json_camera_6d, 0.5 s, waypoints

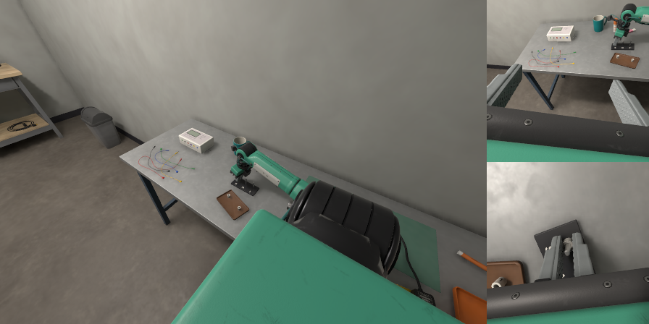R -23 83 963, -19 60 78, 72 -46 52, 13. L -441 80 245, 23 -32 92, 85 53 -3, 110. Camera 727, 0 -75 -66
{"right": {"position": [-0.023, 0.083, 0.963], "rotation": [-0.668, -0.659, 0.345, 0.720, -0.458, 0.521], "gripper": 0.013}, "left": {"position": [-0.441, 0.080, 0.245], "rotation": [0.475, -0.789, -0.390, 0.850, 0.527, -0.030], "gripper": 0.110}}

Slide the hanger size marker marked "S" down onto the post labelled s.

{"right": {"position": [-0.024, 0.084, 0.963], "rotation": [-0.668, -0.659, 0.345, 0.721, -0.457, 0.521], "gripper": 0.029}, "left": {"position": [-0.441, 0.080, 0.245], "rotation": [0.475, -0.788, -0.391, 0.849, 0.527, -0.029], "gripper": 0.110}}
